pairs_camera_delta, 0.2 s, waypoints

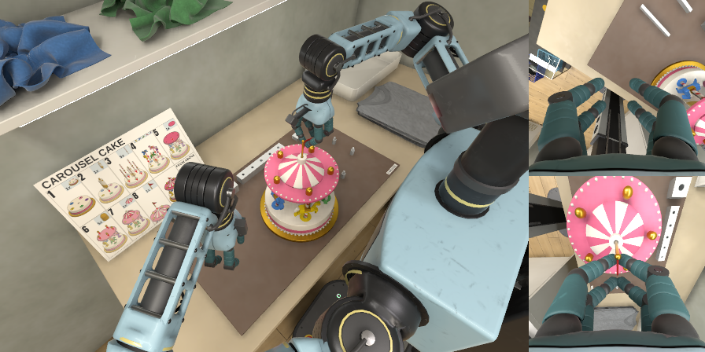R 119 -97 711, 4 59 81, -70 -56 44, 0, tips 19 -6 131, 19 8 131, -19 6 130, -19 -5 130. L -73 152 581, 6 61 79, 17 -78 60, 32, tips 19 24 131, 19 -24 131, -19 -24 131, -19 24 131. Base. Camera 1664, -6 -61 -79

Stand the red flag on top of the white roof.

R: position x=+1 y=+4 z=+6 thumb thumb_x=+0 thumb_y=+9 thumb_z=-4 index index_x=+0 index_y=-14 index_z=-7 middle middle_x=+0 middle_y=-11 middle_z=-5 ring ring_x=+0 ring_y=+11 ring_z=-5 | L: position x=+0 y=+0 z=+0 thumb thumb_x=+0 thumb_y=+0 thumb_z=+0 index index_x=+0 index_y=+0 index_z=+0 middle middle_x=+0 middle_y=+0 middle_z=+0 ring ring_x=+0 ring_y=+0 ring_z=+0 | base forward=+0 left=+0 turn_left=+0.0
